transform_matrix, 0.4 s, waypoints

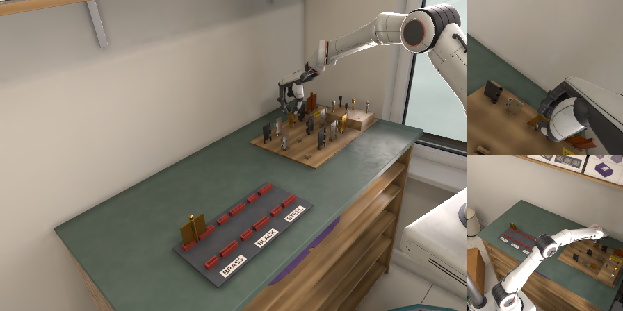R 871 -37 93, 7 0 -100, 97 23 7, 14, tips 21 49 177, 33 83 178, 9 84 178, -14 57 94, -31 55 85. Base. Camera -154 782 671, 76 -39 -51, -51 -85 -11
matrix: -0.234 0.970 0.071 0.871 0.972 0.234 0.004 -0.037 -0.013 0.070 -0.997 0.093; gripper: 0.014; thumb: 0.021 0.049 0.177; index: 0.033 0.083 0.178; middle: 0.009 0.084 0.178; ring: -0.014 0.057 0.094; little: -0.031 0.055 0.085
base: 0.000 0.000 0.000

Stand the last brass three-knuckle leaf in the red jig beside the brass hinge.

matrix: -0.233 0.970 0.073 0.871 0.972 0.234 0.004 -0.038 -0.013 0.072 -0.997 0.084; gripper: 0.000; thumb: 0.021 0.055 0.177; index: 0.033 0.074 0.178; middle: 0.009 0.075 0.178; little: -0.030 0.055 0.085
